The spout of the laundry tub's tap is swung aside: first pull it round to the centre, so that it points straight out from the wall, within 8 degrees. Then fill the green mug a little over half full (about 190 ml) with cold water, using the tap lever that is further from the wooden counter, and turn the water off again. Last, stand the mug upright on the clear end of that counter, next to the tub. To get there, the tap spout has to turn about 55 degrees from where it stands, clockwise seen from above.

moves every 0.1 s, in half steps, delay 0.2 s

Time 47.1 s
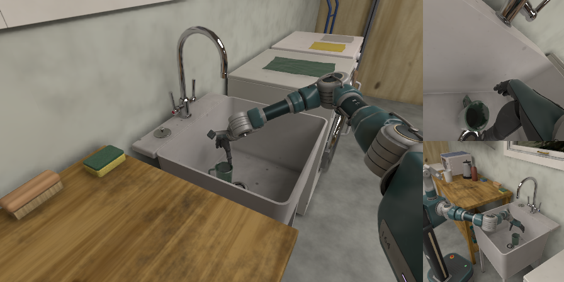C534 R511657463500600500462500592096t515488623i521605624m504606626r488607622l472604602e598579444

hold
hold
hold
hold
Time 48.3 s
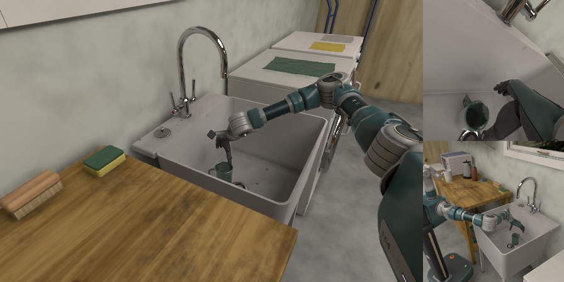C534 R511657463500600500462500593096t515488623i521605624m504606626r488607622l472604602e598579444

hold
hold
hold
hold
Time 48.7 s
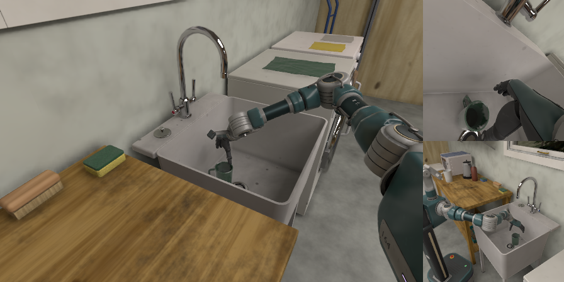C534 R511657463500600500462500593096t515488623i521605624m504606626r488607622l472604602e598579444

hold
hold
hold
hold
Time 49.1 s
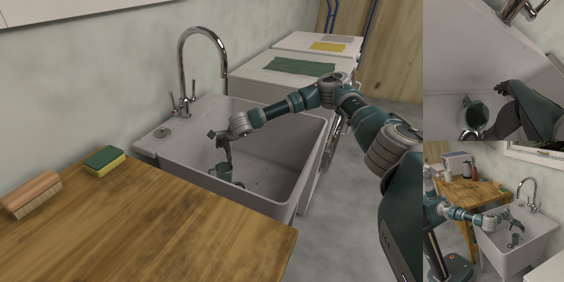C534 R511657463500600500462500593096t515488623i521605624m504606626r488607622l472604602e598579444

hold
hold
hold
hold
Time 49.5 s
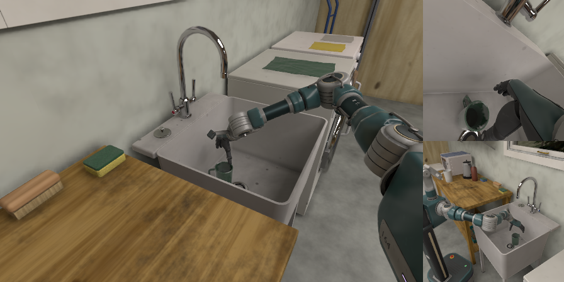C534 R511657463500600500462500593096t515488623i521605624m504606626r488607622l472604602e598579444

hold
hold
hold
hold
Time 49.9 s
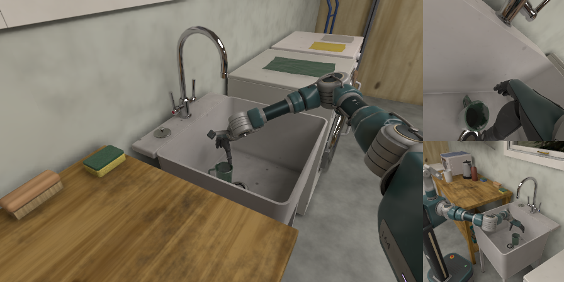C534 R511657463500600500462500593096t515488623i521605624m504606626r488607622l472604602e598579444

hold
hold
hold
hold
